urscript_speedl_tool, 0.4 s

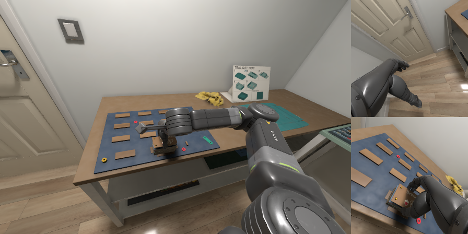R -13 405 346, -1 100 1, -27 -1 96, 53, tips 14 12 125, 24 79 125, 6 80 125, -10 42 56, -22 42 51. L -554 182 -104, 0 100 0, 61 0 -80, 96, tips 15 12 123, 21 -106 124, 4 -106 125, -13 -107 122, -28 -104 102. Base. Head -38 30. Camera 470, 7 61 79, 99 -11 0

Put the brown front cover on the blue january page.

speedl(in_tool([-0.001, 0.000, 0.003, 0.00, 0.00, 0.00]), a=5) # right
rq_move(153) # right
set_thumb([0.000, 0.000, 0.000]) # right
set_index([0.000, 0.000, 0.000]) # right
set_middle([0.000, 0.000, 0.000]) # right
set_ring([0.000, 0.000, 0.000]) # right
set_little([0.000, 0.000, 0.000]) # right
speedl(in_tool([0.000, 0.000, 0.000, 0.00, 0.00, 0.00]), a=5) # left
rq_move(0) # left
set_thumb([0.000, 0.000, 0.000]) # left
set_index([0.000, 0.000, 0.000]) # left
set_middle([0.000, 0.000, 0.000]) # left
set_ring([0.000, 0.000, 0.000]) # left
set_little([0.000, 0.000, 0.000]) # left
set_base([0.000, 0.000, 0.000])
set_head([0.00, 0.00])
